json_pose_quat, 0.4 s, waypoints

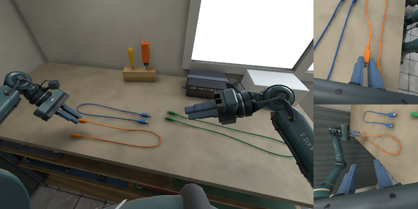R 427 -16 179, -7 92 -38, 37 -33 -87, 34. L 411 407 69, 10 -63 -77, -100 -6 -8, 10. Base. Head 13 42. Camera 111 18 485, 73 16 -67, 22 -98 0
{"right": {"position": [0.427, -0.016, 0.179], "rotation": [0.551, -0.812, -0.178, -0.075], "gripper": 0.034}, "left": {"position": [0.411, 0.407, 0.069], "rotation": [0.203, 0.675, -0.656, 0.270], "gripper": 0.010}, "base": [0.000, 0.000, 0.000], "head": [0.220, 0.733]}

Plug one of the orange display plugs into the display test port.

{"right": {"position": [0.428, 0.100, 0.175], "rotation": [0.555, -0.798, -0.233, -0.039]}, "left": {"position": [0.416, 0.296, 0.125], "rotation": [0.173, 0.502, -0.778, 0.338], "gripper": 0.000}}
